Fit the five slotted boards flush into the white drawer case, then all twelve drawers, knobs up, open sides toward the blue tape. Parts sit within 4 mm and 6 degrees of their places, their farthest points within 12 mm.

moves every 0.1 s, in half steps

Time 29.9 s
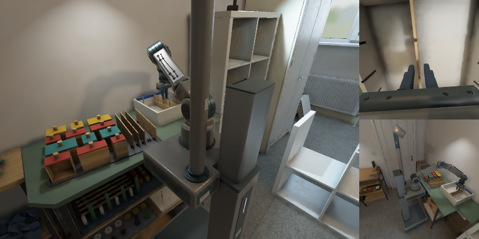C528 R468624574499600499424499435019e471531494

R462454438498480501500
R459472428500464500500
R462488431499452498500
R469496444499444498500
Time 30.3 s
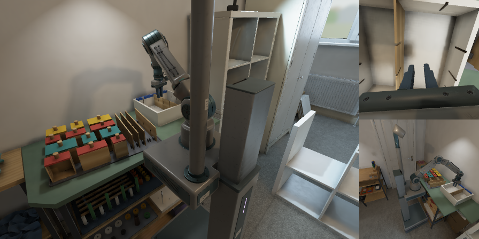C528 R461617561499600499437499422019e468519483

R474500455499442498500
R475500456500442500500
R475500456500442500500
R476500458499442498500
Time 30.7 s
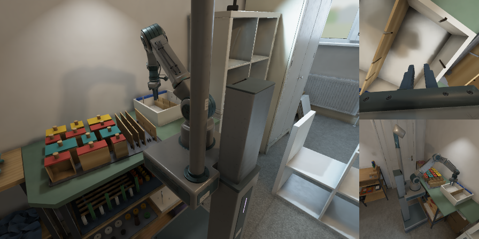C528 R455617551500600499476499403019e469513477

R476502458499442498500
R475500456500442500500
R476500458500442500500
R476500458498442501500
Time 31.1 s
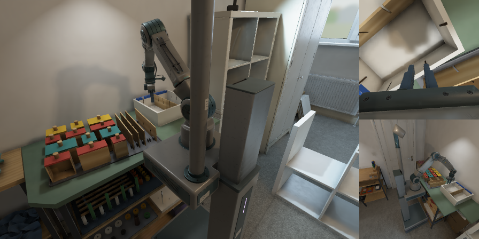C528 R449617540501600500525500403019e470508472

R475502459497440500500
R475500459500442500500
R475500456500442500500
R475500456500442500500
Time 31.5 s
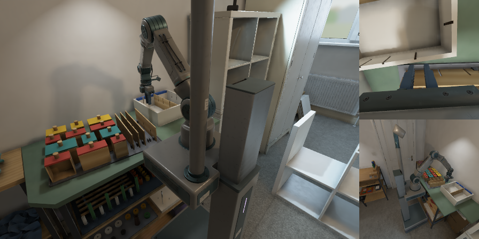C528 R444617531501600500564500423019e472504469

R476500458500442500500
R475500459500442500500
R474500457499442498500
R475500456497442500500
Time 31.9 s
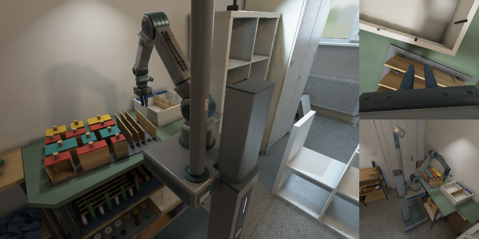C528 R439617522501600501591500458019e474501466

R475500456498442501500
R476500458498442501500
R475500459500442500500
R475502456500442500500
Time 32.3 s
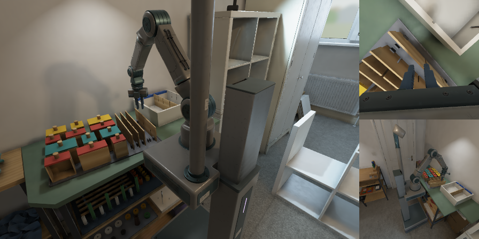C528 R433617513500600501600500501019e475499464

R474500455500442500500
R473500453498442501500
R466500443497446500500
R460502432499452498500
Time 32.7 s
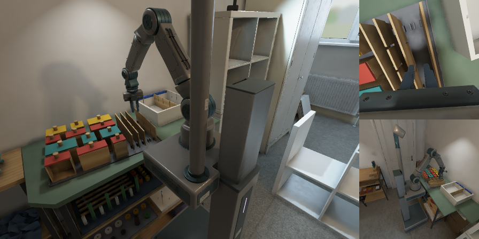C528 R428617504499600500593501538019e476498461

R461506430500468500500
R464512437500486500500
R476516458500496500500
R488518477
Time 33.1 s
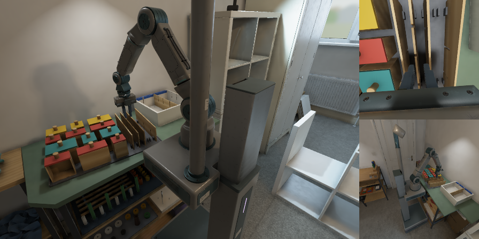C528 R420619490500600500583500556019e472498457

R497512492
R499504498
hold
hold
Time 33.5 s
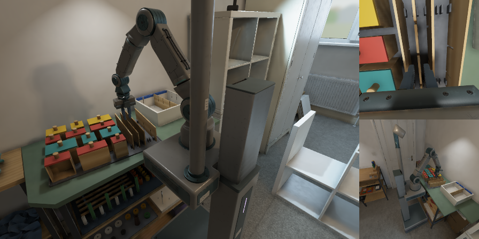C528 R420621488500600500583500555019e471499457

R498512501
R498526501498500501500
R500544500
R501554502
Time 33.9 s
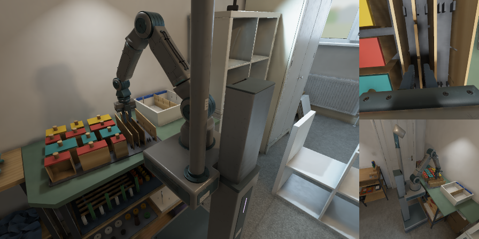C528 R419628488499600499583501555019e468501459

R501556502
R500552500
R502538499
R502524499
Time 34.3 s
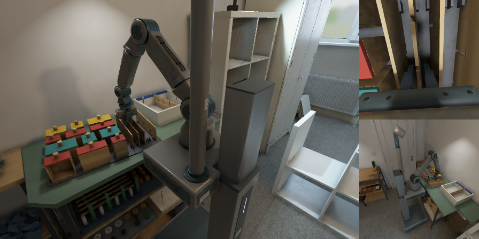C528 R419638488499600499583501555019e463507463

R500512500
R500504500
hold
R500498500501500502480
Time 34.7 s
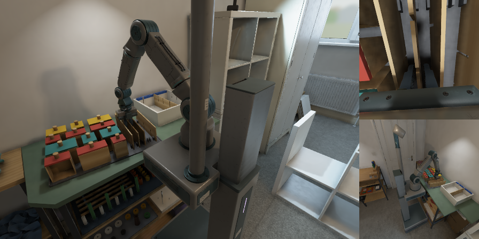C528 R419639488499600499583501555019e462508463

hold
hold
hold
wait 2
R500486500
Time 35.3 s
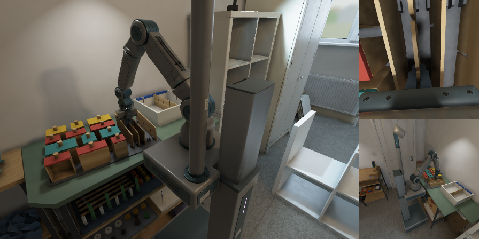C528 R419639488498600500583501555004e462508463

R500472500
R500460500
R500450500
R500434500
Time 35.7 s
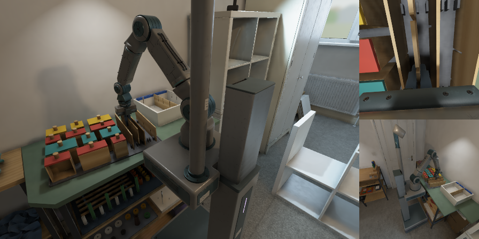C528 R419631488498600500583501555004e466503461

R502418503
R509408518
R516408538
R526424563499500498500
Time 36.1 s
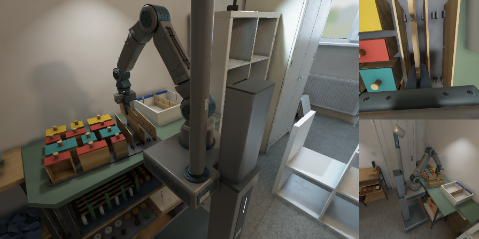C528 R421612492499600500583501556004e476495456

R534446584499498498500
R542472601499496498500
R547492612499492498500
R549500613499492498500
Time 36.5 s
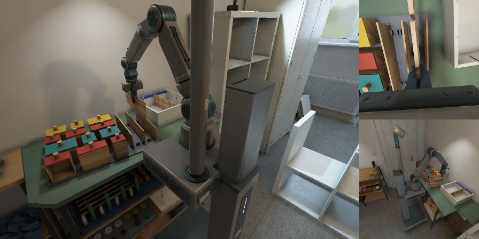C528 R429605513500600499581501558004e481496463

R549502613500492500500e519530563
R549502610500492500500
R550500612499492498500
R545500608499494498500
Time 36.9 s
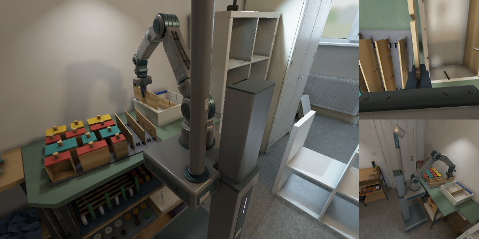C528 R440605537500600498578501563004e484504477

R543502602500494500500
R538506586
R530512567
R516516543502500499500
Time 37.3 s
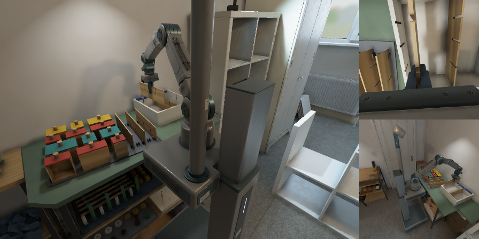C528 R447606556500600497576502565004e486513488

R508518521
R505510506
hold
R500498500
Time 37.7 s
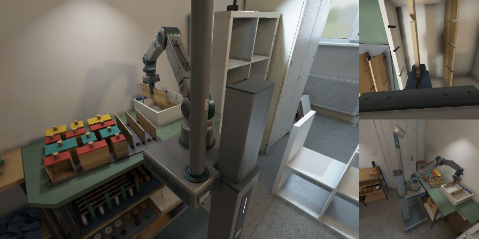C528 R449609559501600498576501565004e486515490

hold
R500502500
R500512500
R500522500
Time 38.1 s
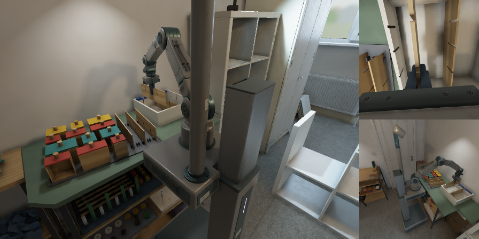C528 R448610559501600498576501565004e486516490

R500526500
R500522500
R498514501
R497508502
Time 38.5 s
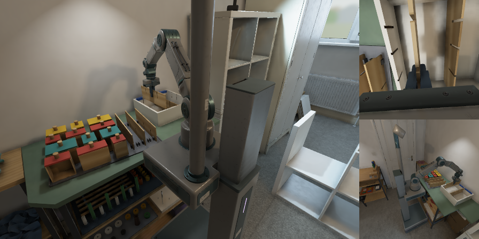C528 R448615559501600498576501565004e485517492

R498508501501500502500
R500516500
R502528499503500500500
R502538499
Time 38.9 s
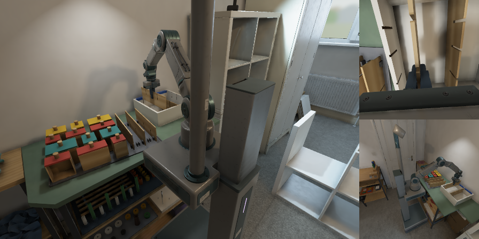C528 R448619559500600499576500565004e485518492

R502540496
R502536496
R502530496498500501500
R503524498
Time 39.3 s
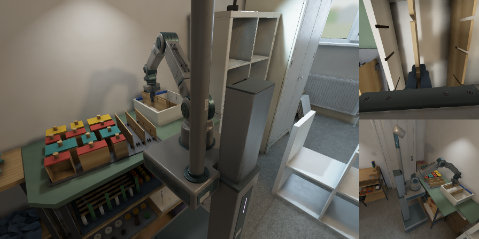C528 R448625559500600499576500565004e484521494

R502516499
R500510500
R498506501
R497506502502500499500
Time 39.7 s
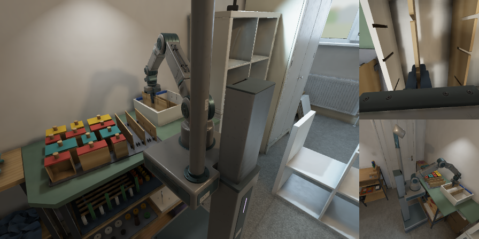C528 R448626559499600499576501565004e485522495

hold
R498506501503500500500
hold
hold
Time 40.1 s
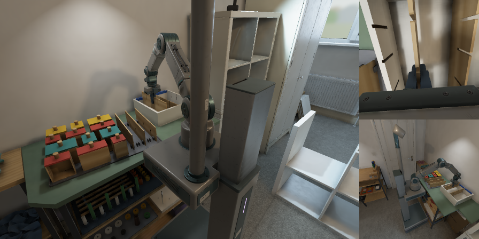C528 R448627559499600501576500565004e484522494

hold
R500506500501500502500
R502510499502500503500
R502508496
R502508496
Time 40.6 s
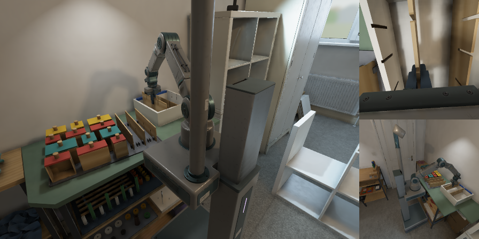C528 R448628559497600502576501565004e485521494

R502512496498500497500
R502514499
R502514499497500500500
hold
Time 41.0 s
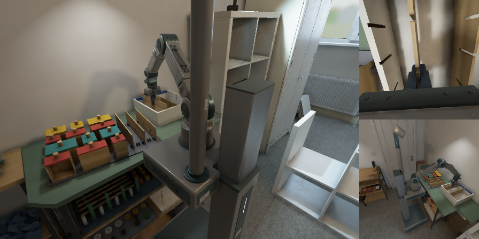C528 R448630559499600500576501565004e484523495

hold
hold
R502516499
R500532500
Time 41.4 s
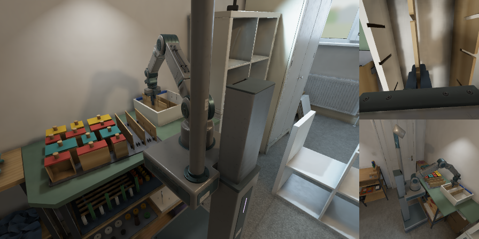C528 R448631559499600500576501565004e484523496

R500540500
R500538500
R502530499
R500526500
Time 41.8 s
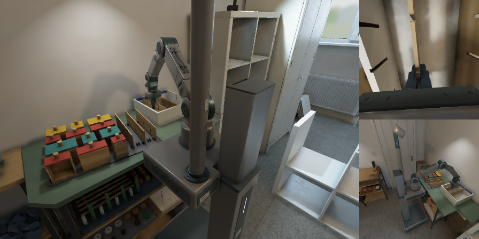C528 R448638559498600500576501565004e483527498

hold
hold
hold
R500506500500500500515
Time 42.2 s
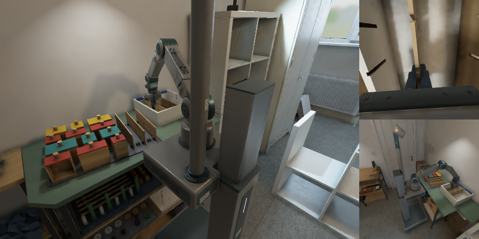C528 R448639559498600500576501565004e483528498

R500504500
hold
hold
hold
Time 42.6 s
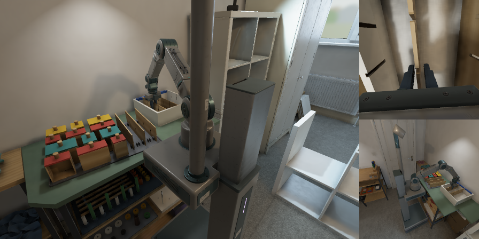C528 R448639559498600500576501565019e483528498

hold
hold
R500482500
R500460500
R499432498
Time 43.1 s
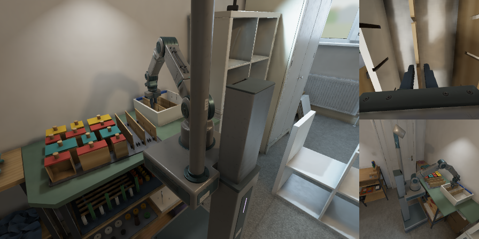C528 R448634559498600500576501565019e483526497

R500414493
R496418471
R493436443501502502500
R486458411504506505500
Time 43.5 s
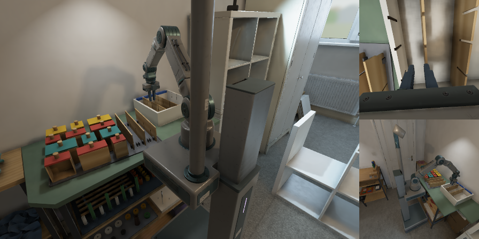C528 R447618551498600502577501564019e486514489

R484474387506508505500
R482488374509510506500
R481496373510512507500
R482500374510512507500
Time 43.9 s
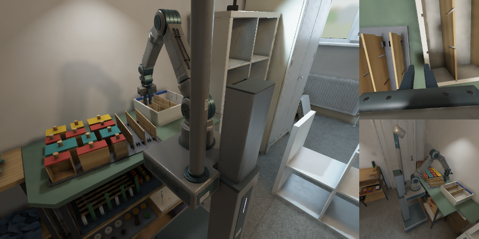C528 R443616524493599509581500558019e486499471

R484500380509510506500
R487508395505506504500
R490518418
R493524450
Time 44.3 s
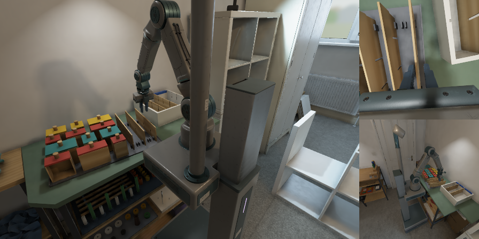C528 R441618505491599513583500555019e485492457

R497522475
R500514490
hold
hold
hold
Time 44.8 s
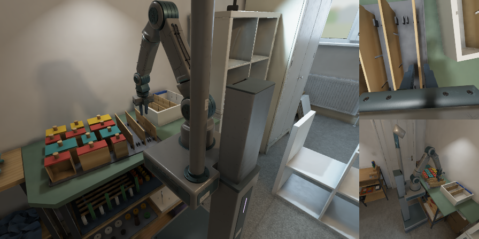C528 R441621501491599513583500555019e483493457

R498512501
R498528501
R500544500
R500554500
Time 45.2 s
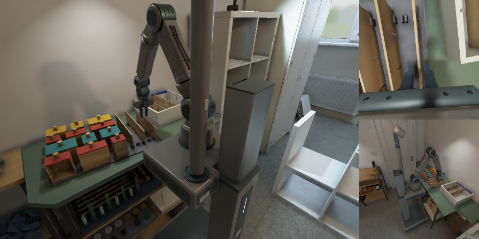C528 R441625502491599513583501555019e480495460

R500556500
R500552500
R500538500
R502524499
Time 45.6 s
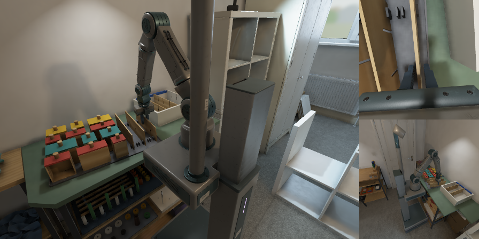C528 R441637501491599512583501555019e474501465

hold
R500502500
hold
R500500500500500500480
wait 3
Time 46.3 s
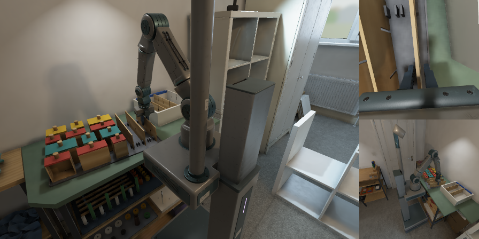C528 R441639501491599512583501555019e473502466

hold
hold
hold
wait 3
R500486500
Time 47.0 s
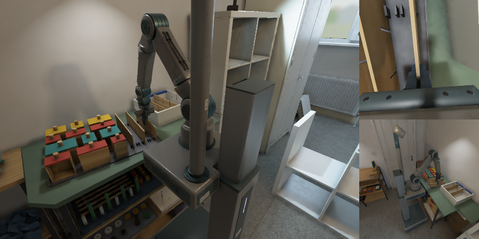C528 R441639501491599512583501555004e473502466

R500470500
R500458500
R500450503
R499434513
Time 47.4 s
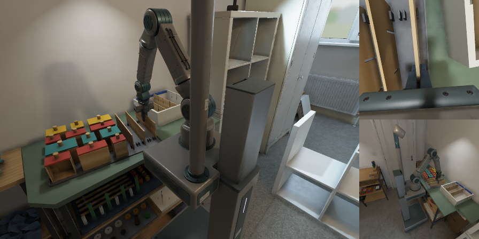C528 R441631502491599512583501555004e478498462

R503420528498502501500
R507416557498508501500
R510424582500516500500
R511442593500532500500
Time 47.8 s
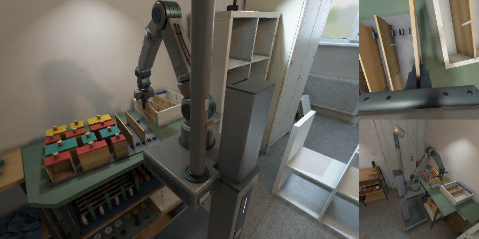C528 R442614513492599513586501550004e486493459

R511462593500546500500
R512478591499552498500
R510488587499554498500
R511492586500554500500
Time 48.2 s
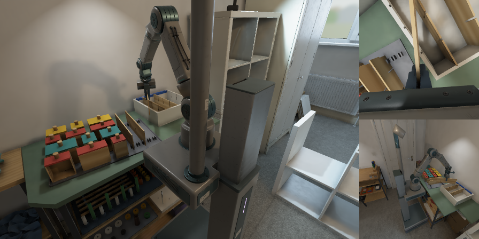C528 R444608532497599513599501515004e483497465

R512494583500556500500
R512492583500556500500
R510490585500554500500
R510486585500554500500
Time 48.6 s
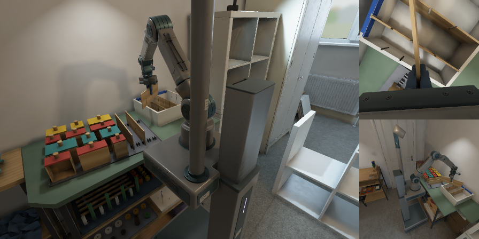C528 R446606551503599512596501474004e477506474

R510486585500554500500
R509488583500554500500
R509488583500554500500
R510490592501548502500
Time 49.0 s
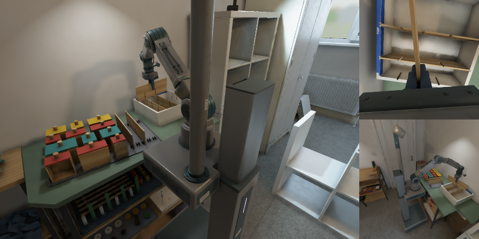C528 R448603569507599508578500437004e472519485

R509496600501538502500
R506512590500522500500
R504526569
R502528540
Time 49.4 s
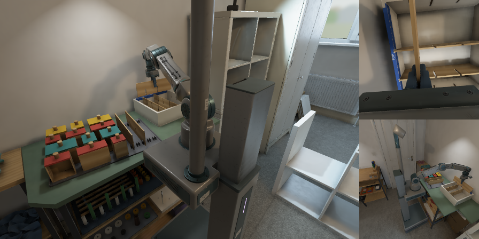C528 R450606587509599506564499423004e474541501

R501522519
R499510506
hold
R500498500
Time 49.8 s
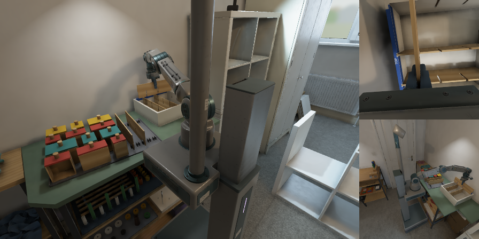C528 R451609590508599507564500423004e475546503

hold
R500500500
R500510500
R500520500501500502500
R500524500
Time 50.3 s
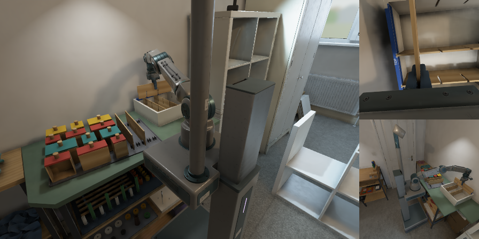C528 R451611590508599507564500423004e474546503

R500520500
R501514502
R502508503
R503510500502500499500
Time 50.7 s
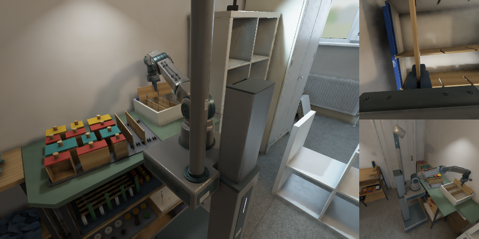C528 R451615590508599507564501423004e474547503

R502516499502500496500
R499530498
R499540498
R498540497
